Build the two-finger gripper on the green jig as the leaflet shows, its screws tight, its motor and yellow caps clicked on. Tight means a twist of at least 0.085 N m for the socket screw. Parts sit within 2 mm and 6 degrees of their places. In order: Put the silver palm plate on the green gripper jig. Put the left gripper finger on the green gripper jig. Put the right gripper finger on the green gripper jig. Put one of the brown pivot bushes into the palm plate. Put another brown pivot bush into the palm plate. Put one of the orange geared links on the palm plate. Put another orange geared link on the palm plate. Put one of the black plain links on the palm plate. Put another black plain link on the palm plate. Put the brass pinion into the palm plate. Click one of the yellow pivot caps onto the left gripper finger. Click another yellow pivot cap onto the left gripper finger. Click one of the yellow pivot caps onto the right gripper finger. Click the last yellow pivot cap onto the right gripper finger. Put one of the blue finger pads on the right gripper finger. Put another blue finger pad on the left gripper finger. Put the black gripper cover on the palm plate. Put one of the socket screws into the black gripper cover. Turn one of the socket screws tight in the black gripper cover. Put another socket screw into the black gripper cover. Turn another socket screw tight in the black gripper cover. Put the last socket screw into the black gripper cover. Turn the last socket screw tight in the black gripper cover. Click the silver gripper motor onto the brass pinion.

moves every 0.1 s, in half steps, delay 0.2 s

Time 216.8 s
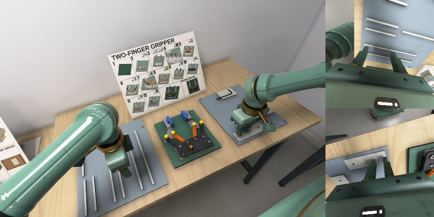C546 R562629337500600499408500461020e634571345 L458613303500600500461500592064e417568245

hold
hold
R502500499
hold
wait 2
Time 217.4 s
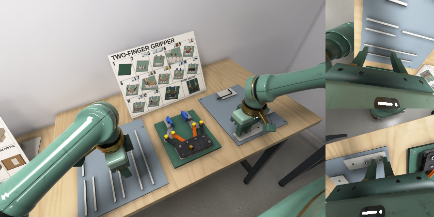C546 R562629337500600499408500461020e634571345 L458613303500600500461500592064e417568245

R500510500
R501520502
R501516502
hold
R499500498503500501500
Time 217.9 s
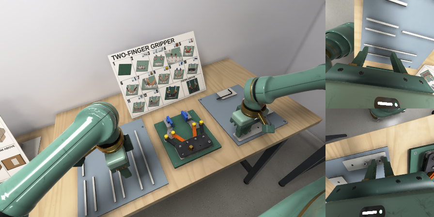C546 R562631338500600499408500461020e634573345 L458613303500600500461500592064e417568245

R499498498503500501480
hold
hold
hold
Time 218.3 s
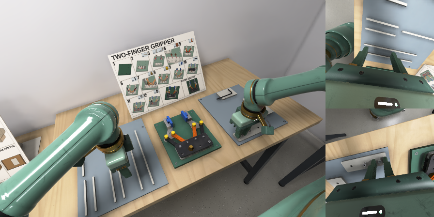C546 R562632337500600500408500461009e634573345 L458613303500600500461500592064e417568245

hold
R500488500
R500478500
R500474500
R501480497
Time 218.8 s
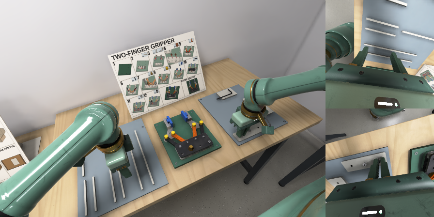C546 R562631338500600500408500461008e634573345 L458613303500600500461500592064e417568245

R502488499
hold
hold
hold
